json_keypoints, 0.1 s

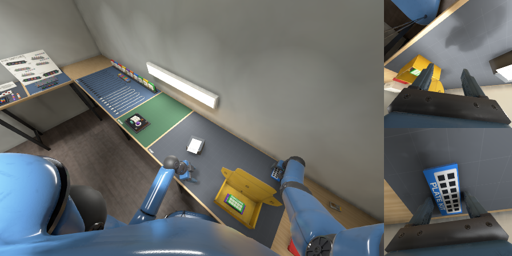R 538 -548 18, 19 -11 -98, 49 87 0, 74. L 368 45 140, 13 -48 -87, 97 26 0, 67. Base. Camera 106 12 925, 62 10 -78, 16 -99 0
{"right": {"points": [515.1, -534.2, 135.1, 514.4, -588.7, 18.2, 561.0, -506.5, 17.8]}, "left": {"points": [353.1, 102.7, 244.1, 410.2, 55.9, 140.0, 326.2, 33.7, 140.1]}, "base": [0.0, 0.0, 0.000]}

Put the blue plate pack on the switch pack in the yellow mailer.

{"right": {"points": [514.5, -534.0, 134.8, 513.9, -588.6, 17.9, 560.4, -506.4, 17.5]}, "left": {"points": [352.4, 102.9, 244.1, 409.9, 56.2, 140.2, 325.9, 33.9, 140.1]}, "base": [0.0, 0.2, 0.000]}
